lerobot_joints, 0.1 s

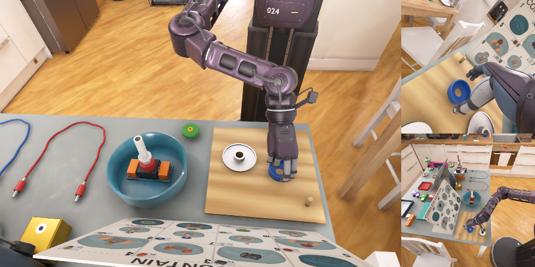R joints 77 14 -92 90 45 -66 65, 546 79 906, 0 0 -100, 94 34 0, 68, tips 12 -1 105, 20 79 105, 5 80 105, -9 34 55, -18 33 49. Torso joints 670. Base. Camera 922 28 1433, -60 -25 -76, -32 95 -6
{"j1.pos": 77.4, "j2.pos": 14.3, "j3.pos": -92.1, "j4.pos": 89.6, "j5.pos": 44.8, "j6.pos": -66.0, "j7.pos": 65.0, "grip.pos": 84, "thumb_x.pos": 12.4, "thumb_y.pos": -1.2, "thumb_z.pos": 104.5, "index_x.pos": 20.2, "index_y.pos": 79.2, "index_z.pos": 105.0, "middle_x.pos": 5.1, "middle_y.pos": 79.6, "middle_z.pos": 105.0, "ring_x.pos": -8.7, "ring_y.pos": 33.6, "ring_z.pos": 55.3, "little_x.pos": -18.2, "little_y.pos": 33.3, "little_z.pos": 49.5, "t1.pos": 670.3, "forward.pos": 0.0, "left.pos": 0.0, "turn_left.pos": 0.0}

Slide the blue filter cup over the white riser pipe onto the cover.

{"j1.pos": 77.1, "j2.pos": 14.1, "j3.pos": -92.4, "j4.pos": 89.0, "j5.pos": 44.8, "j6.pos": -65.6, "j7.pos": 64.3, "grip.pos": 84, "thumb_x.pos": 12.6, "thumb_y.pos": -0.6, "thumb_z.pos": 104.2, "index_x.pos": 20.2, "index_y.pos": 79.3, "index_z.pos": 105.0, "middle_x.pos": 5.1, "middle_y.pos": 79.5, "middle_z.pos": 104.7, "ring_x.pos": -8.7, "ring_y.pos": 33.5, "ring_z.pos": 55.2, "little_x.pos": -17.5, "little_y.pos": 33.4, "little_z.pos": 49.0, "t1.pos": 670.2, "forward.pos": -0.1, "left.pos": -0.1, "turn_left.pos": 0.0}
